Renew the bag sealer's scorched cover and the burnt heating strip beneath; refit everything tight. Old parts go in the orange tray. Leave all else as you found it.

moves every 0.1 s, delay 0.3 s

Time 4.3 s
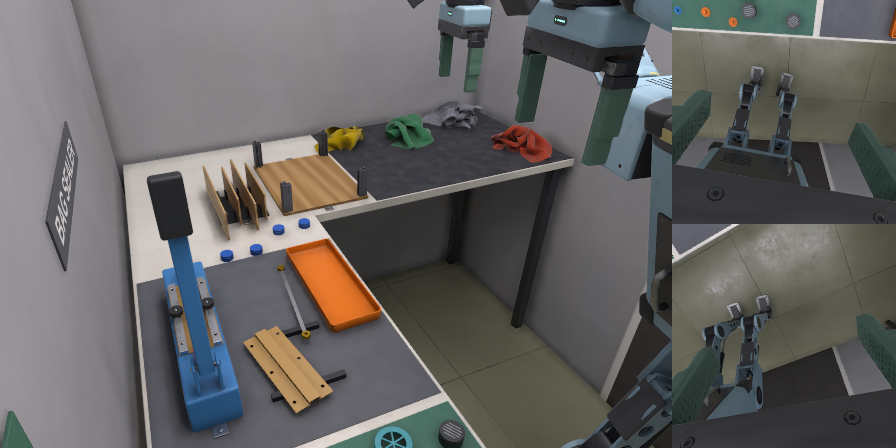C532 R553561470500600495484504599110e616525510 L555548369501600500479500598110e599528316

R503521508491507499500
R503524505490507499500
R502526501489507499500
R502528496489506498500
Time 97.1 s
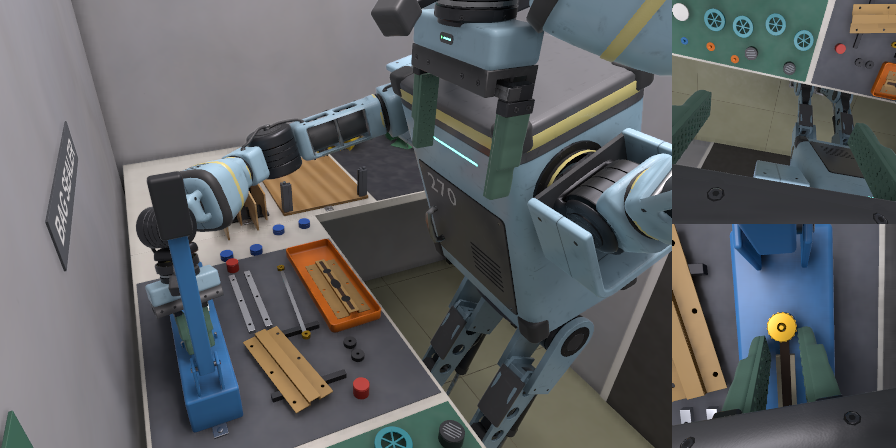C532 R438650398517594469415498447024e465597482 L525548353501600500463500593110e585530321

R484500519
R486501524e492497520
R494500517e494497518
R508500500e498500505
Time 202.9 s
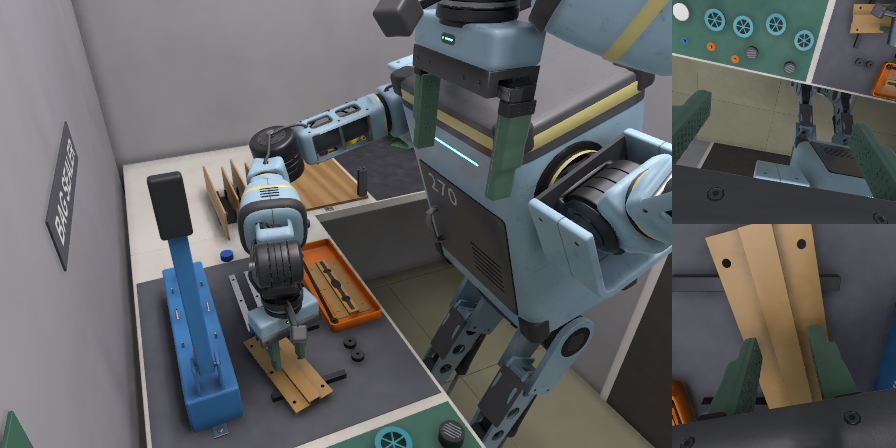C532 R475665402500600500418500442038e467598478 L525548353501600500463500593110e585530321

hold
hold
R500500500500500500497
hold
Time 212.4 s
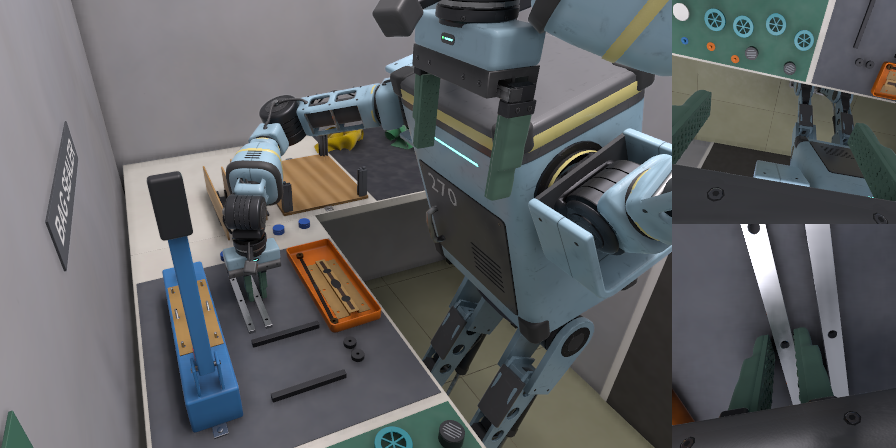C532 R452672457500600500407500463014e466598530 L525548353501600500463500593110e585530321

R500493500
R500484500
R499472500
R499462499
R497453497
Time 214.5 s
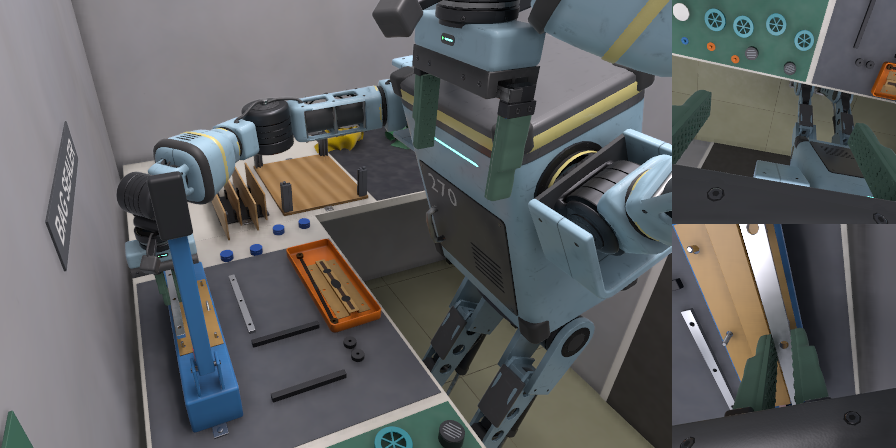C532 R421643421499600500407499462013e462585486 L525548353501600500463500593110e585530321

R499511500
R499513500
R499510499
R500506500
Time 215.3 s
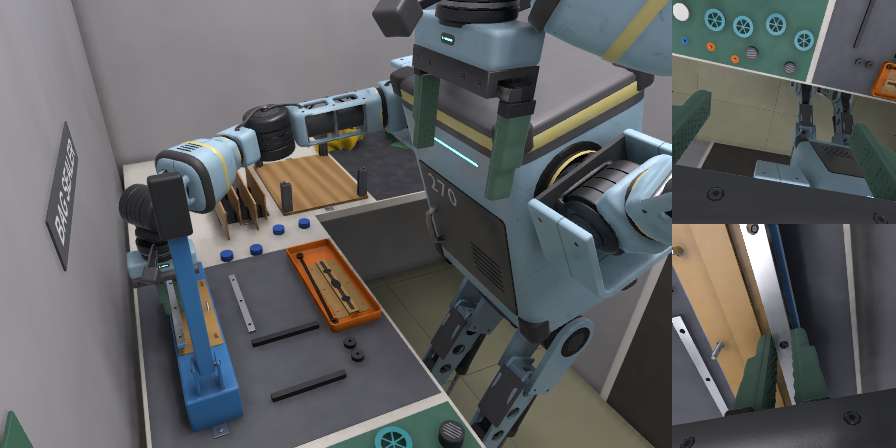C532 R421649421499600500407499462013e463588485 L525548353501600500463500593110e585530321

R500504500
R500508500
R499511500
R499510500
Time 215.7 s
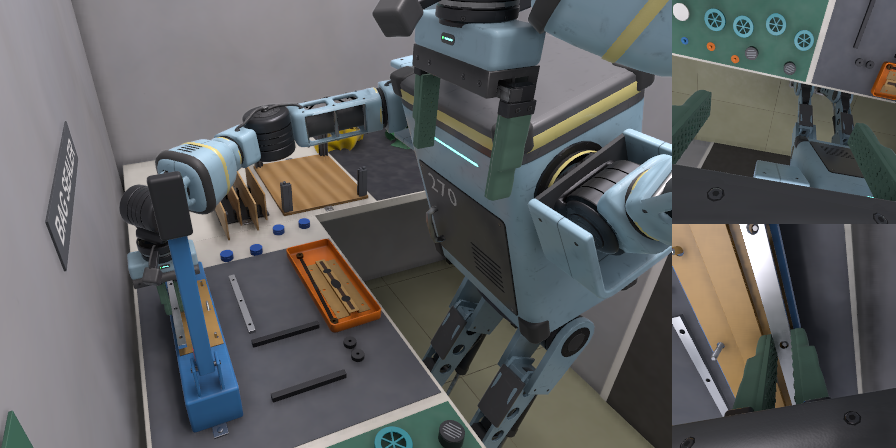C532 R421649421499600500407499462013e463588485 L525548353501600500463500593110e585530321

R500506500
hold
hold
hold
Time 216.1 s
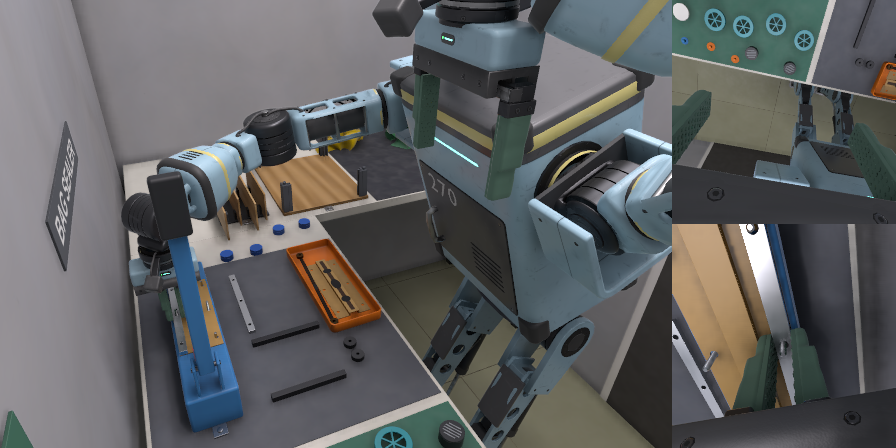C532 R421653421499600500407499462013e463591485 L525548353501600500463500593110e585530321

R500502500501500500510
R500501500501500500503
hold
hold
hold
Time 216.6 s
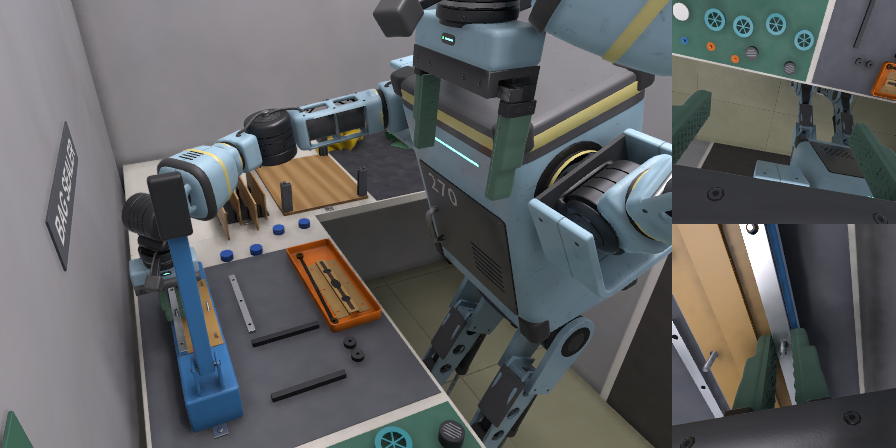C532 R421653421499600500407499462014e463591484 L525548353501600500463500593110e585530321

hold
hold
hold
hold
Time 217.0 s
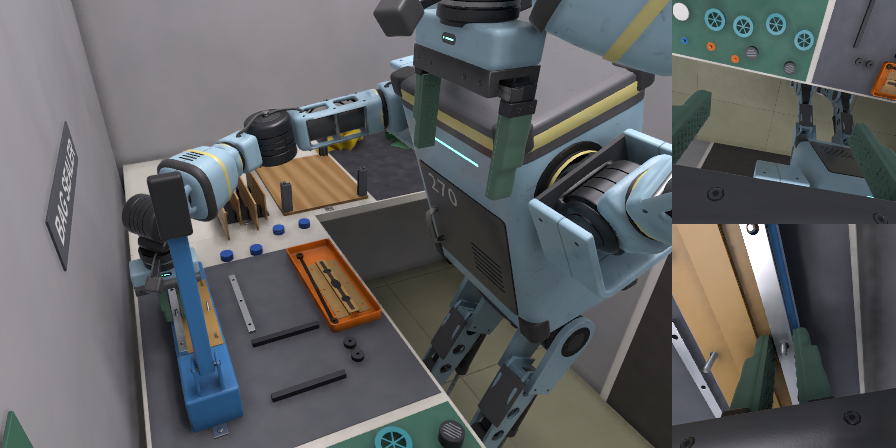C532 R421653421499600500407499462016e464591484 L525548353501600500463500593110e585530321

R500492500
R500484500
R502475503
R506470509500500500509
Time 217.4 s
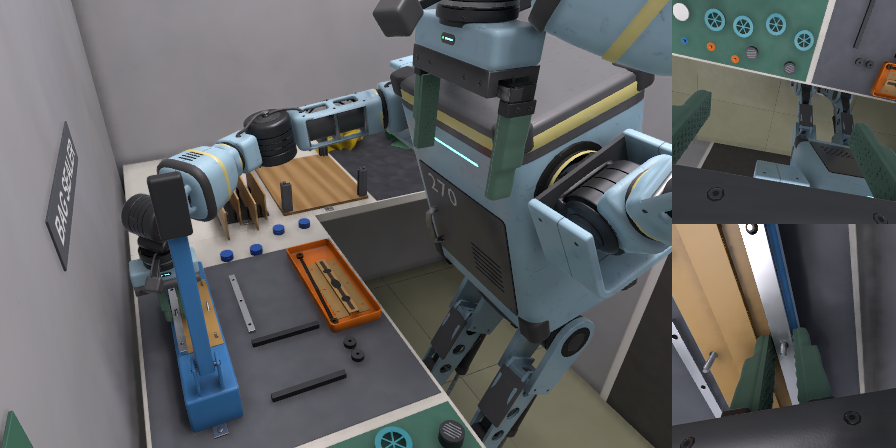C532 R421653421499600501407499462016e463591484 L525548353501600500463500593110e585530321

R515479522e493487536
R525493534e494493551
R531503541e498500558
R532506543e502503556
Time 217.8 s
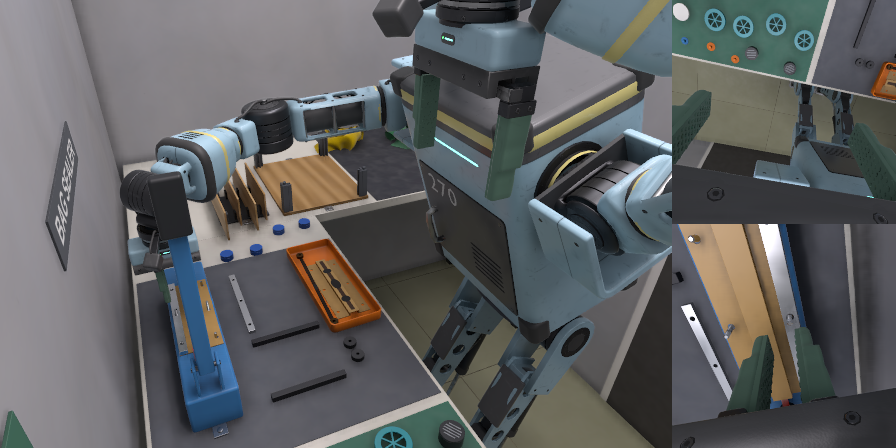C532 R423642424499600500407499462025e462586488 L525548353501600500463500593110e585530321

R531516541500500499500e505508550
R527527537e508512542
R520538528e508516529
R513541517
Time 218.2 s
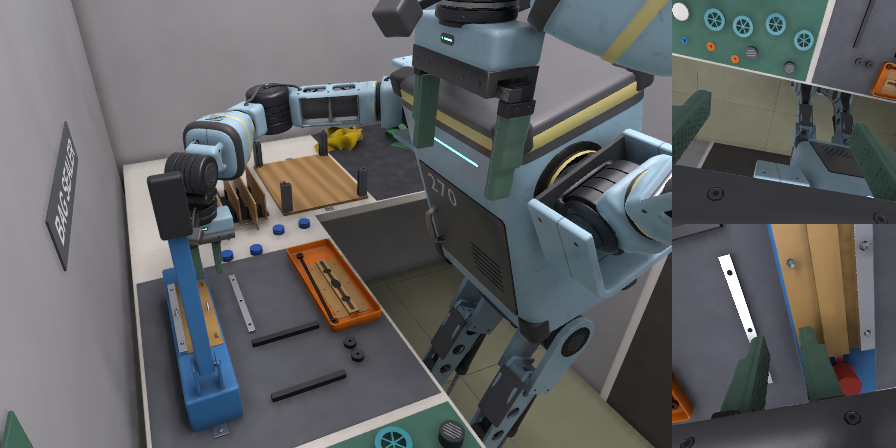C532 R436643442498600500407499462025e460585512 L525548353501600500463500593110e585530321

R507536508
R502523503
R500512501
hold
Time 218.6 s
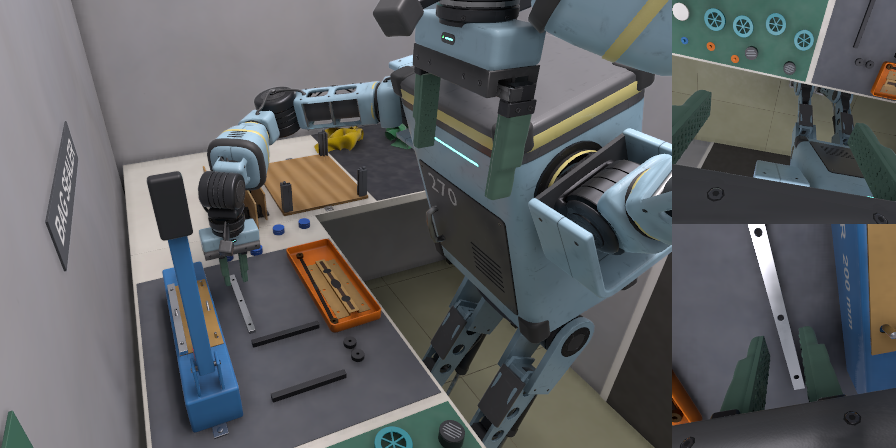C532 R444659453500600500407500462025e463591525 L525548353501600500463500593110e585530321

hold
hold
R500508500
R501516500
R501520500
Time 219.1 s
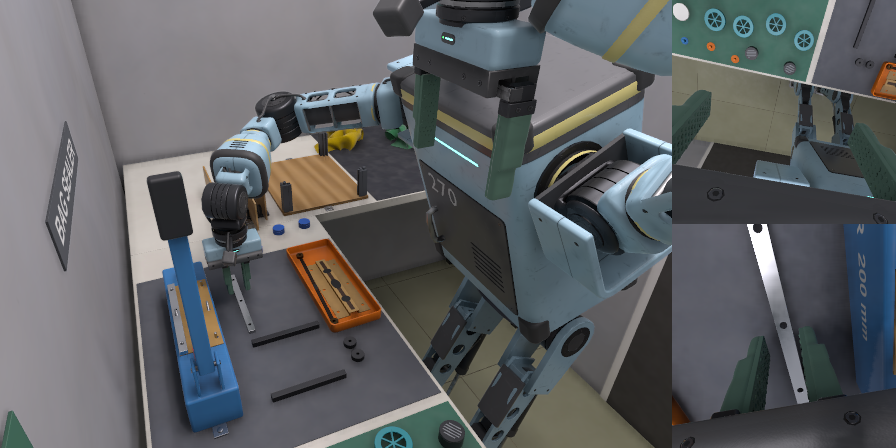C532 R444664453500600500407500462025e464594526 L525548353501600500463500593110e585530321

R500517500
R500510500
hold
hold
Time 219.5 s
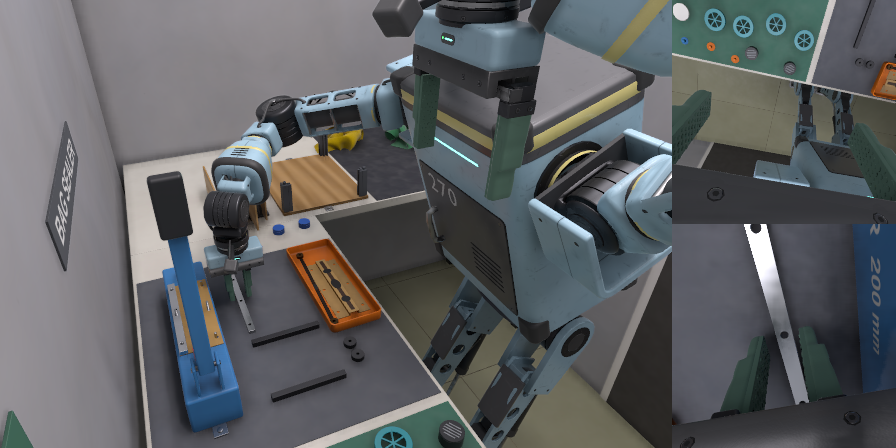C532 R444670453500600500407500463025e464597525 L525548353501600500463500593110e585530321

R500500500500500500475
hold
hold
hold
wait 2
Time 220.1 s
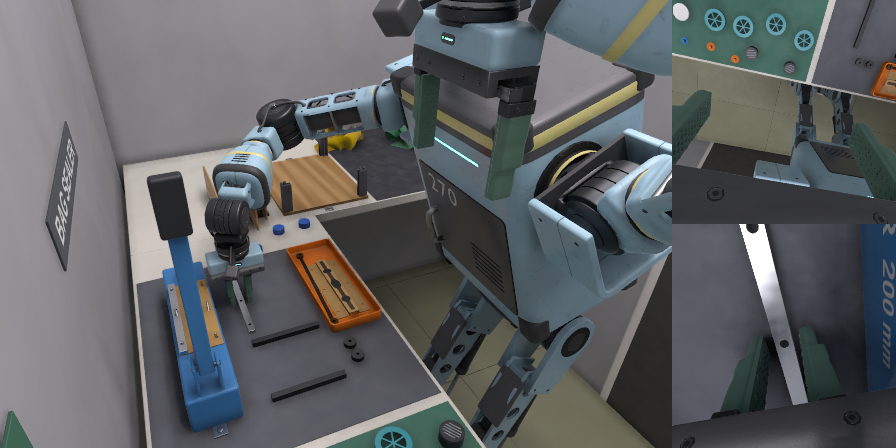C532 R444672453500600500407500462025e465599524 L525548353501600500463500593110e585530321

hold
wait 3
R500494500
R500486500
R500476500e498486503
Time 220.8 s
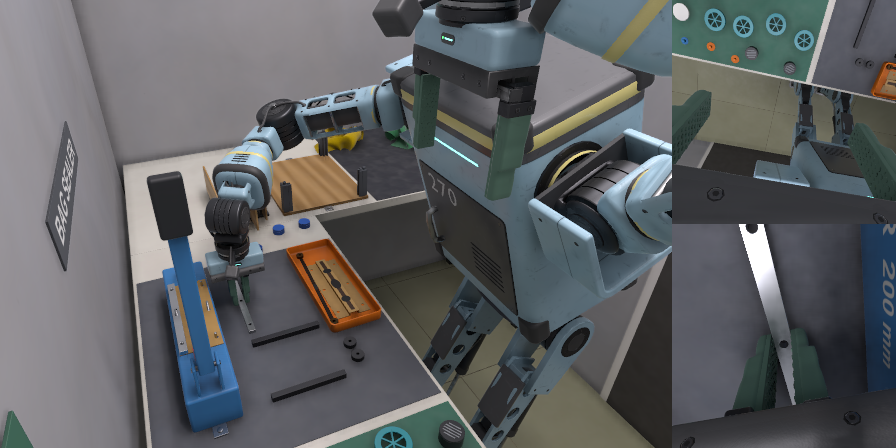C532 R444672453500600500407500462013e465599524 L525548353501600500463500593110e585530321

R500467500e497482504
R499457499e497480504
R499453496e497479501
R494454485e495480489
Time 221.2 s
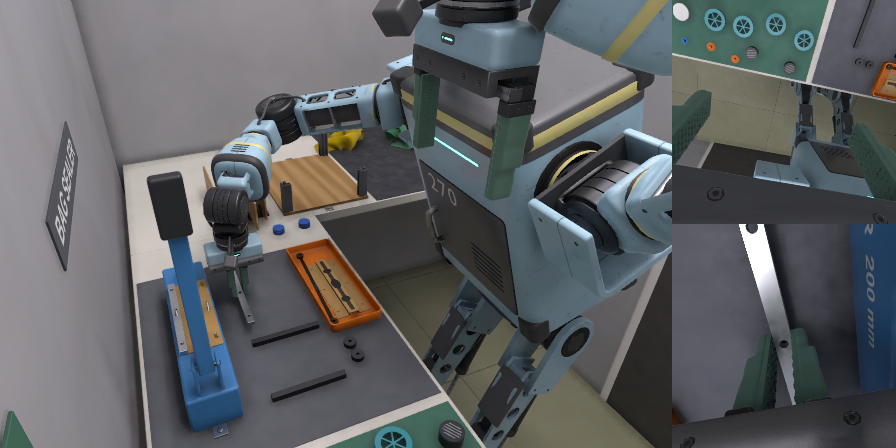C532 R444664453499600500407499462013e464596525 L525548353501600500463500593110e585530321

R490464473e493484475
R486477462500500500500
R484489457
R485497457
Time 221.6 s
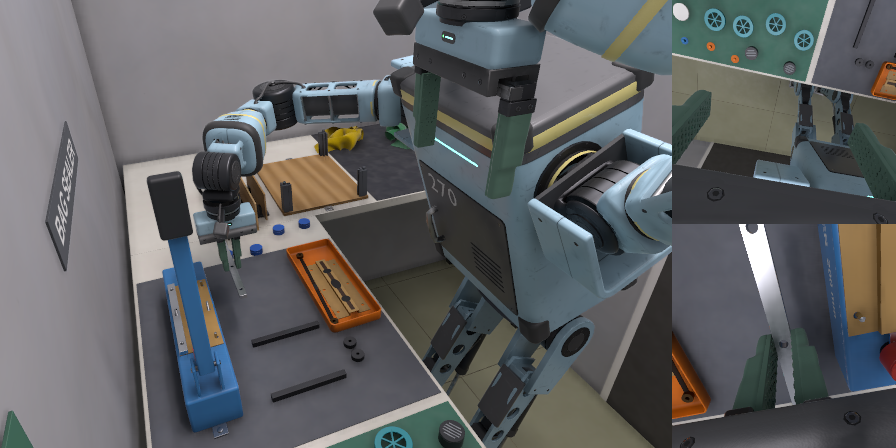C532 R443647450499600500407499462013e462587524 L525548353501600500463500593110e585530321

R486501463
R491507477
R496511491
R499508498499500500500
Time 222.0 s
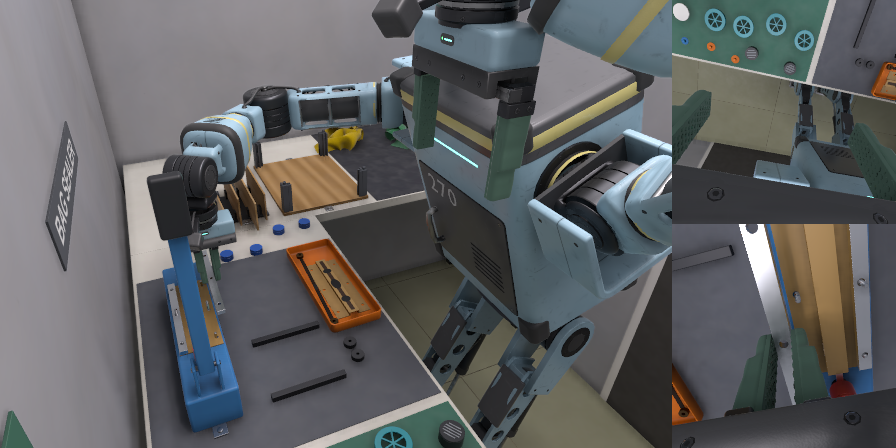C532 R436640431500600500407500462013e460584506 L525548353501600500463500593110e585530321

hold
hold
hold
R500506501
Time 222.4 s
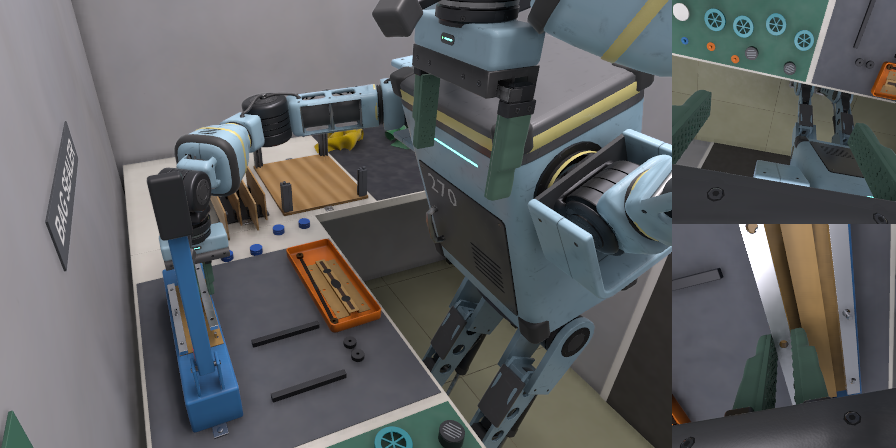C532 R434644426500600499407499462013e460586499 L525548353501600500463500593110e585530321

R500511502499500501500
R500512502
R500511501
R500507500
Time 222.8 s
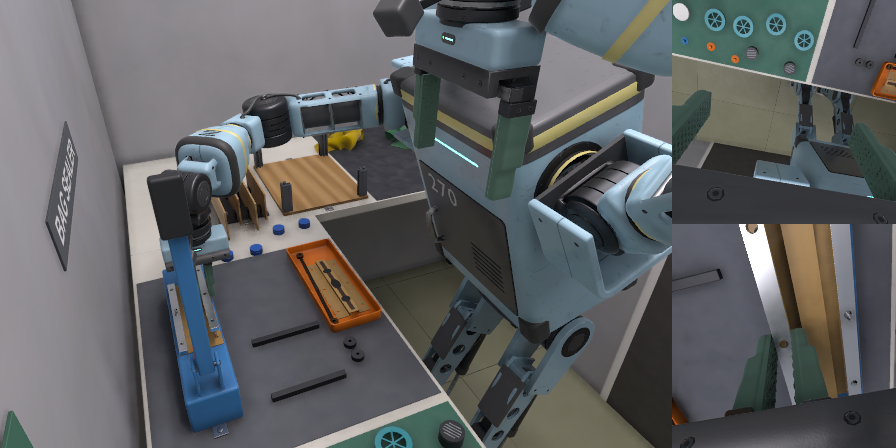C532 R434645426499600499407499462013e461587499 L525548353501600500463500593110e585530321

hold
hold
hold
R500504500
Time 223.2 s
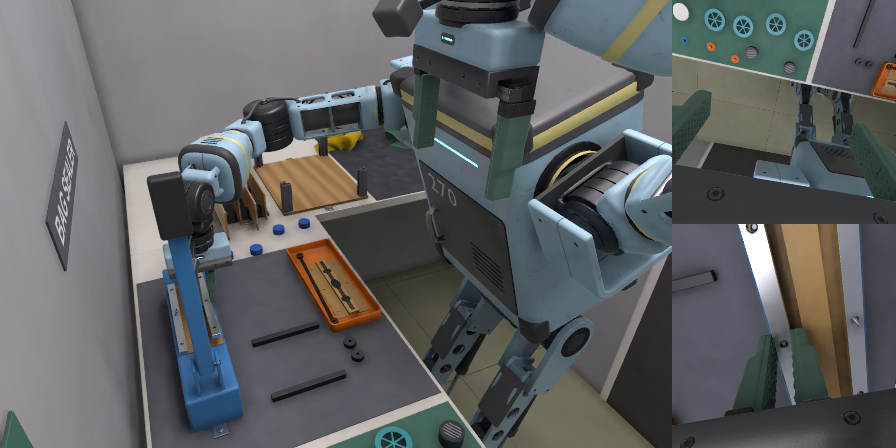C532 R434649427499600498407498462013e461589500 L525548353501600500463500593110e585530321

R500509500
R501512500e500502499
R501510500
R501505500
R500503500
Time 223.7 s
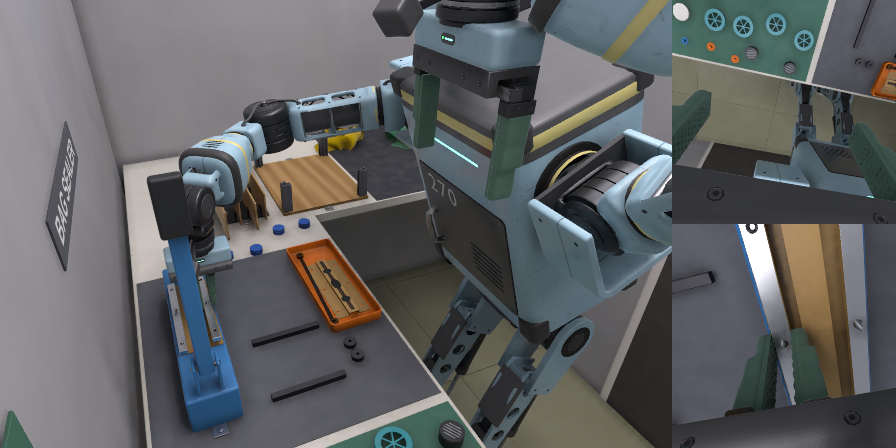C532 R434652427499600498407498462013e461590499 L525548353501600500463500593110e585530321

hold
hold
R501502500500500500510
R501501500500500500503
hold
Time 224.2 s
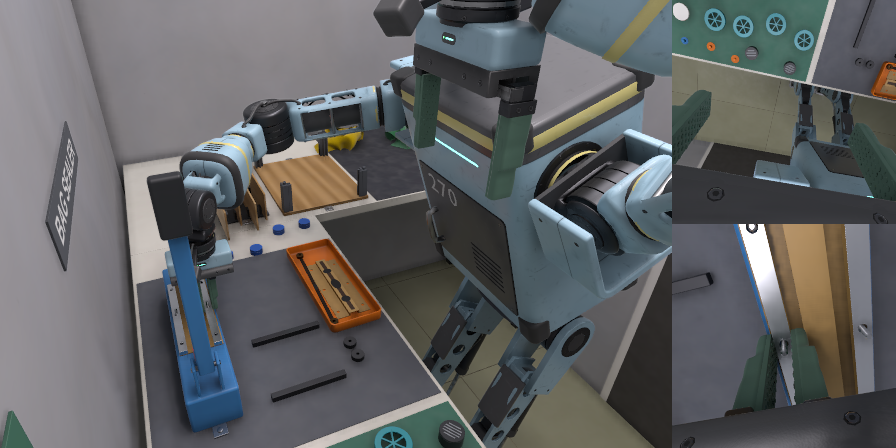C532 R434653427499600499407498462013e461590499 L525548353501600500463500593110e585530321

hold
hold
hold
hold
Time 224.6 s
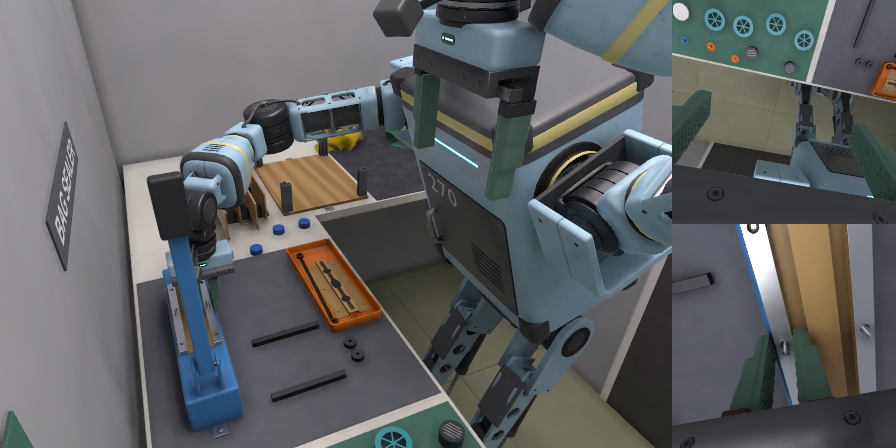C532 R435653427499600499407498462016e461590499 L525548353501600500463500593110e585530321

hold
hold
R500494501
R500486500
R500475500
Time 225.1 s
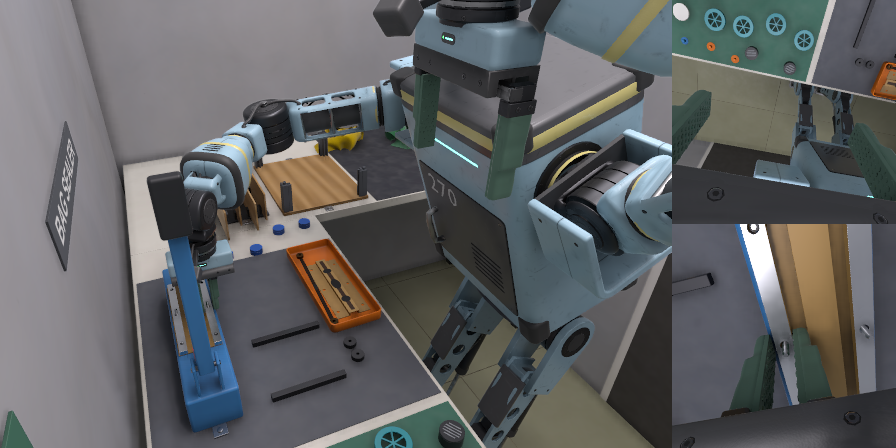C532 R435653427499600499407498462016e461590499 L525548353501600500463500593110e585530321

R504469499500499499523
R521477495500497499500
R539491491500496500500
R548501489501497500500e500499499
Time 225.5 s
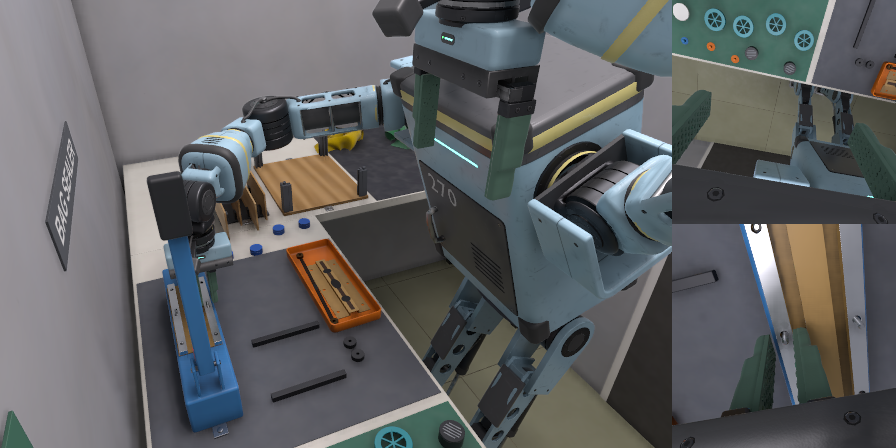C532 R435649427499600499407498462016e460588500 L525548353501600500463500593110e585530321

R550506489500498500500e501501495
R550509488500497500500e501504492
R550510489500497499500
R550510489500497499500
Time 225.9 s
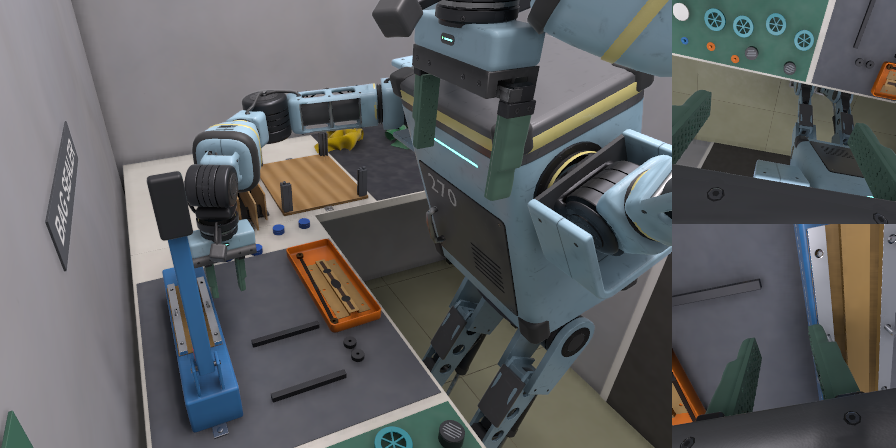C532 R449642424499600499409499458039e460585500 L525548353501600500463500593110e585530321

R550508489500497500500
R550509489501497500500
R550509489501497499500
R549510489500497499500e506507475
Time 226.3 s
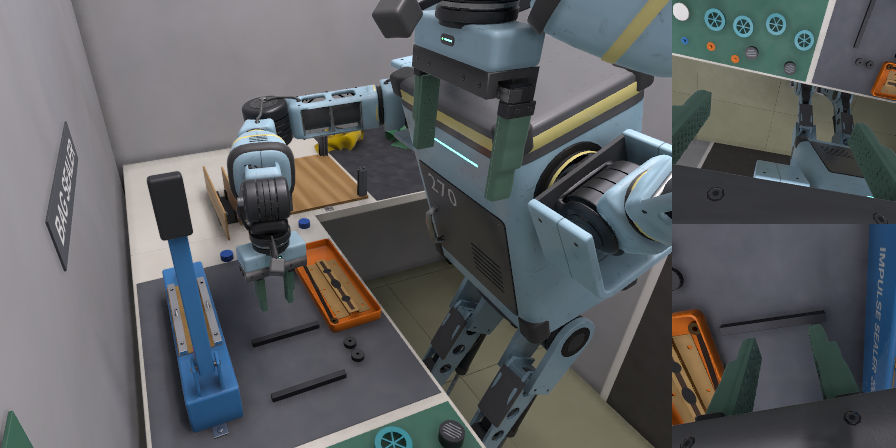C532 R469645420499600499411499455039e461588496 L525548353501600500463500593110e585530321

R547514490e508509474
R537523492500497500500e509515479
R525530495500497500500e508518485
R513526497500498499500
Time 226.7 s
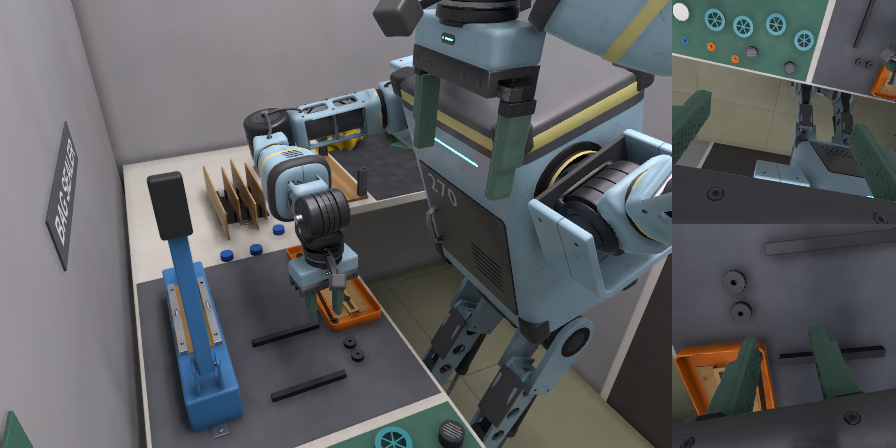C532 R491649416499600500413499451039e463591485 L525548353501600500463500593110e585530321

R504518499
R500508500
hold
R500500500
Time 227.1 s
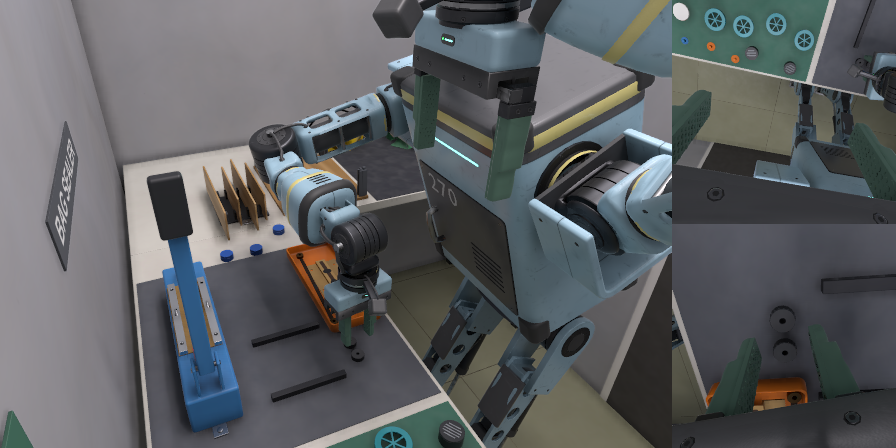C532 R506661413500600500415500447039e467598478 L525548353501600500463500593110e585530321

hold
R500501500
R500504500
R500509501
R500516501
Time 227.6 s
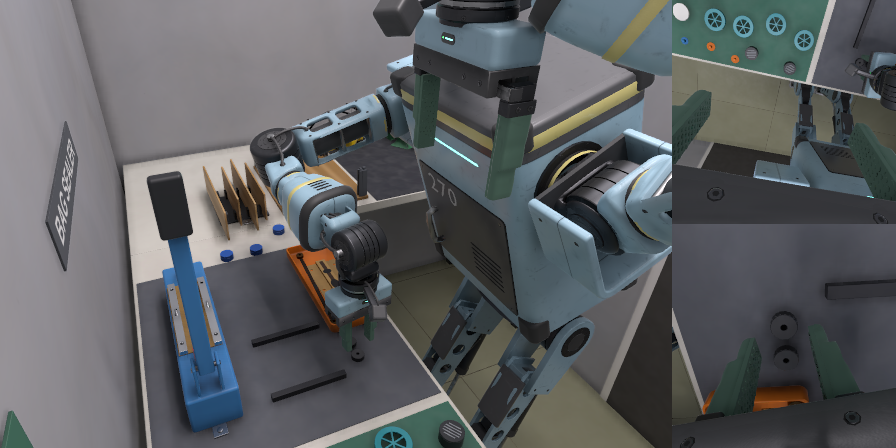C532 R506663413500600500415500447039e467599478 L525548353501600500463500593110e585530321

R500520500
R500517500
R500512500
R500506500
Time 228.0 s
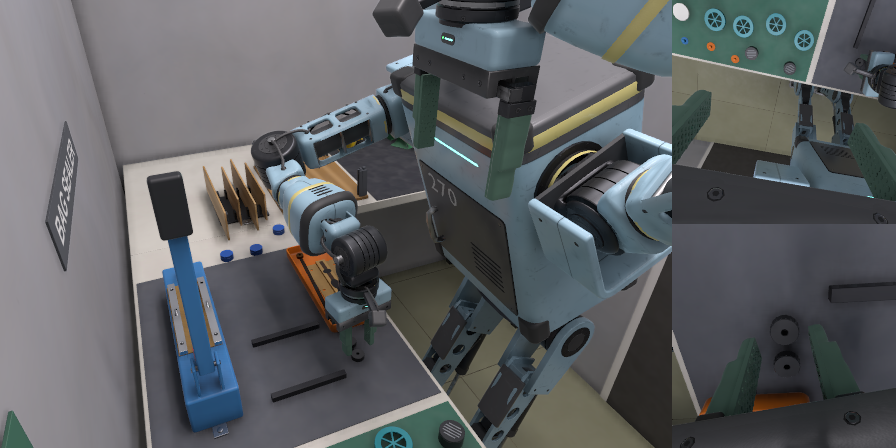C532 R506666413500600500415500447039e468602478 L525548353501600500463500593110e585530321

hold
hold
R500500500500499500461
hold
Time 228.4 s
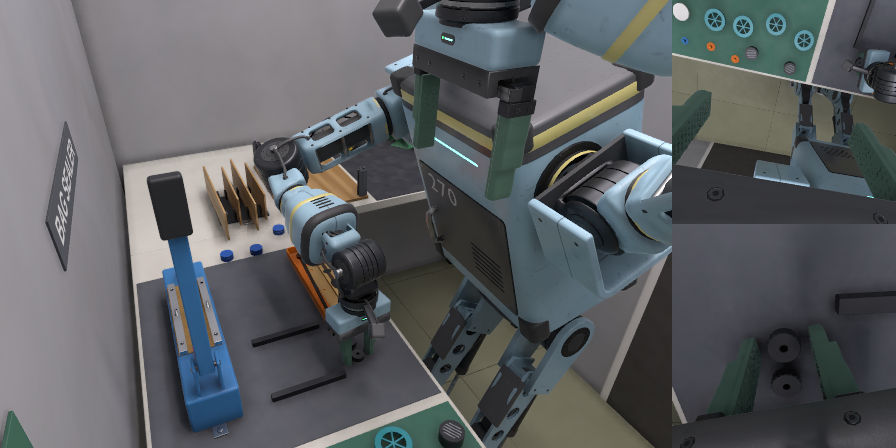C532 R506673413500600500415500447039e469605479 L525548353501600500463500593110e585530321

hold
hold
hold
hold
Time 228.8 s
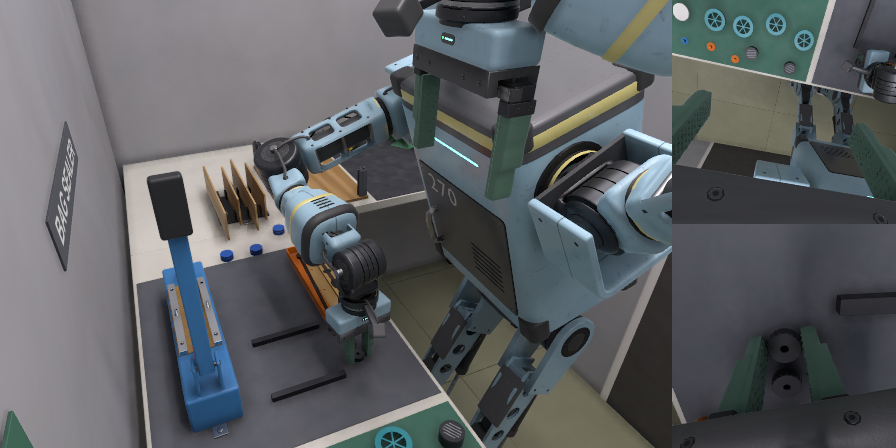C532 R506673413500600500416500446028e469605479 L525548353501600500463500593110e585530321

R500493500
R500484500
R500473500500499500500
R498464500500496500500
R490458501500494500500e492472503
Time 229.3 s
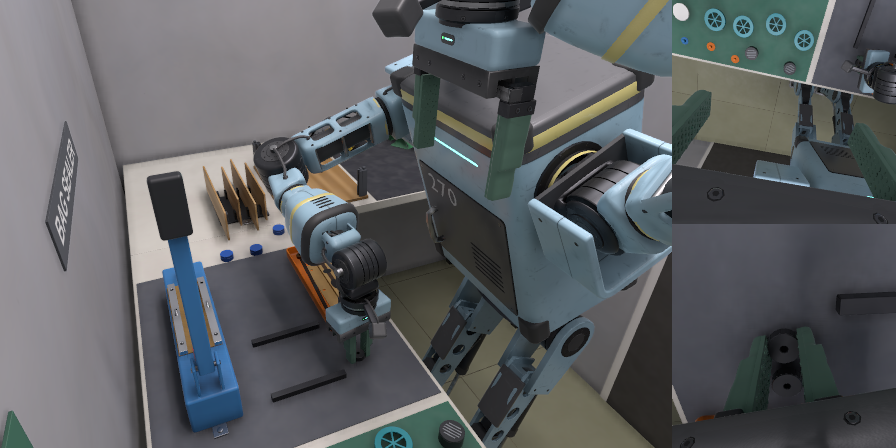C532 R506673413500600500416500446022e468604479 L525548353501600500463500593110e585530321

R479457502500492500500
R465467504500491500500
R454479505500492500500
R448488506500493500500
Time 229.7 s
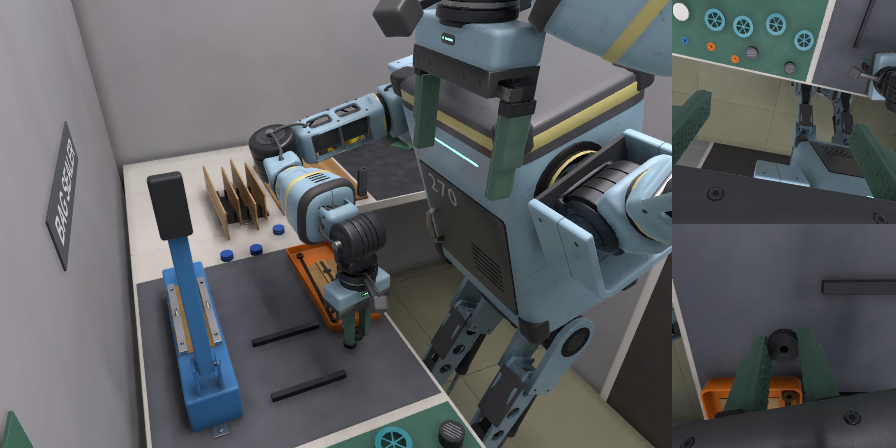C532 R504657413500600500419500442022e466596479 L525548353501600500463500593110e585530321

R447491506500493501500
R447492506500493501500
R447493506500493501500
R447493507500492500500e498491510
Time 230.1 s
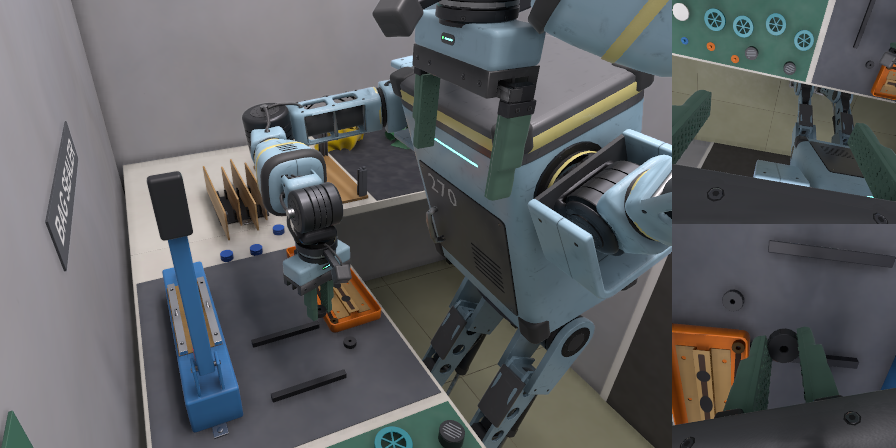C532 R486646415500600499427500432022e462588488 L525548353501600500463500593110e585530321

R448492507500492500500
R447492506500493501500
R447493506500493501500
R448493506500493501500
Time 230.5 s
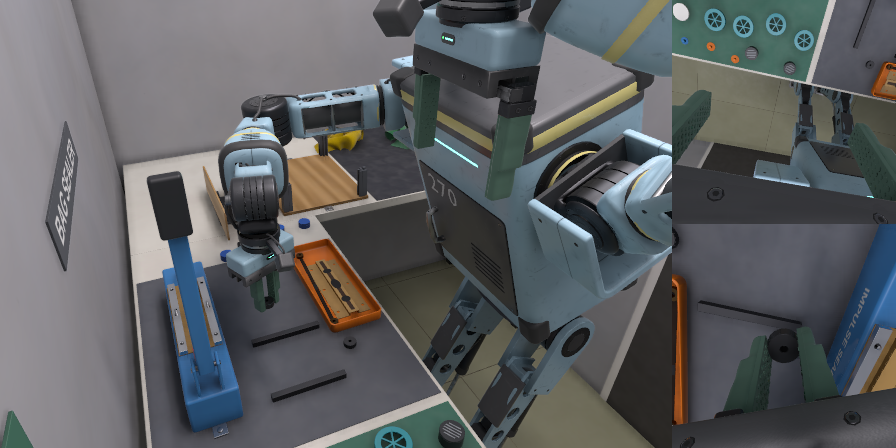C532 R462642417500600499435499424022e461585494 L525548353501600500463500593110e585530321

R448493506500493501500
R453498505500492501500
R460505504500492501500
R476511503500495501500
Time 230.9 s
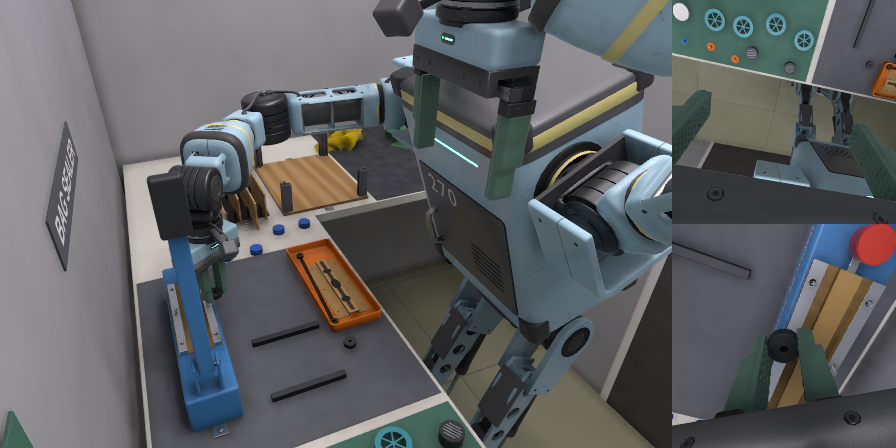C532 R439639419500600499443499418022e461583493 L525548353501600500463500593110e585530321

R490513501500497501500e502503494
R498509500e501501498
R501503499500499500500e500500499
R501502500
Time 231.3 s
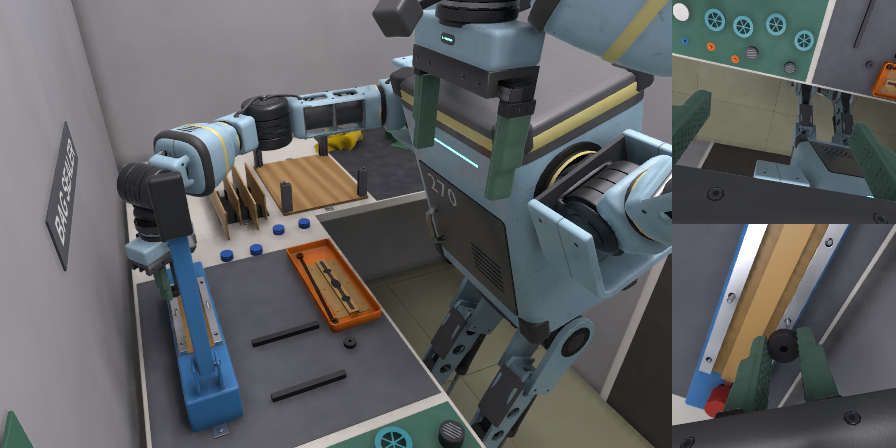C532 R421640421499600499452499412022e462584487 L525548353501600500463500593110e585530321

hold
hold
hold
R500505499
